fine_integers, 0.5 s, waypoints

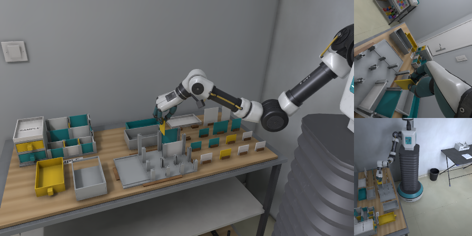R 603 -319 195, 20 -32 -93, 91 41 5, 0, tips 15 40 124, 24 54 125, 6 54 125, -10 43 56, -22 41 51. Base. Camera 535 656 692, 1 -90 -44, -100 -3 3
60320,-31885,19473,15180,23297,-2346,0,1491,3950,12402,2393,5378,12542,641,5383,12518,-982,4285,5583,-2154,4132,5107,0,0,0

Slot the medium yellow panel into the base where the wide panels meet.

60338,-31958,15088,14688,23537,-2328,0,1690,5244,11953,2246,4734,12324,573,4783,12232,-994,4312,5560,-2079,4046,5175,16,14,1
